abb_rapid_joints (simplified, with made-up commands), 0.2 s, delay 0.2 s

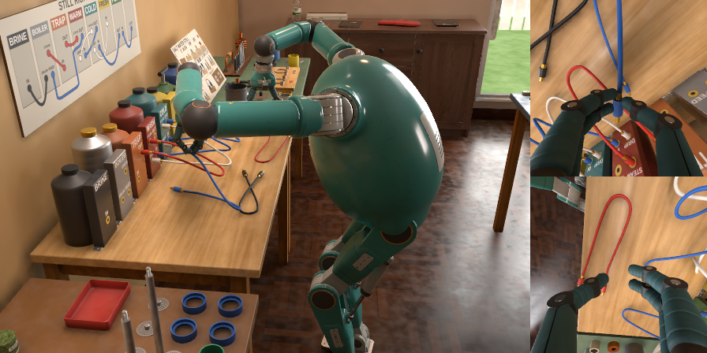R joints 102 84 -65 133 99 -89 49, 389 -224 151, 6 -2 -100, 91 41 5, 27, tips 0 -23 145, 12 21 147, -12 21 147. L joints 104 66 -65 109 93 -94 -60, 498 172 155, 8 1 -100, 60 80 6, 7, tips 0 13 144, 12 -10 147, -12 -13 147. Torso joints 404. Base. Camera -172 1542 821, 27 -85 -45, -96 -29 -2
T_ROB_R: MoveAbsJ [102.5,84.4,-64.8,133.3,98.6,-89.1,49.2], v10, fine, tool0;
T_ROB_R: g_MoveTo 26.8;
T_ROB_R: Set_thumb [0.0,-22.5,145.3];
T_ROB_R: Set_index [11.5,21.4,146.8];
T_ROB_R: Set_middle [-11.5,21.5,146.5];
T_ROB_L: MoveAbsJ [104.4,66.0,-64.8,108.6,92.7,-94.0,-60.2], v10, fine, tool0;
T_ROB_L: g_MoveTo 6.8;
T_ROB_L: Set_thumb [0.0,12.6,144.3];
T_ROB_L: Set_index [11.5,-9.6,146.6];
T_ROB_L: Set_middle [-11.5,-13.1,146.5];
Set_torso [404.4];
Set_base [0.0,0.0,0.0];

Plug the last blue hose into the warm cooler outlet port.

T_ROB_R: MoveAbsJ [102.4,84.5,-64.8,133.3,98.6,-89.1,49.2], v10, fine, tool0;
T_ROB_R: Set_thumb [0.0,-22.9,145.2];
T_ROB_R: Set_index [11.5,21.3,146.9];
T_ROB_R: Set_middle [-11.5,21.8,146.8];
T_ROB_L: MoveAbsJ [112.2,61.2,-62.4,100.6,97.9,-101.6,-50.3], v300, fine, tool0;
T_ROB_L: g_MoveTo 0.0;
T_ROB_L: Set_thumb [0.0,-10.4,132.5];
T_ROB_L: Set_index [11.5,9.9,137.1];
T_ROB_L: Set_middle [-11.5,7.1,137.3];
Set_base [0.0,0.1,0.0];
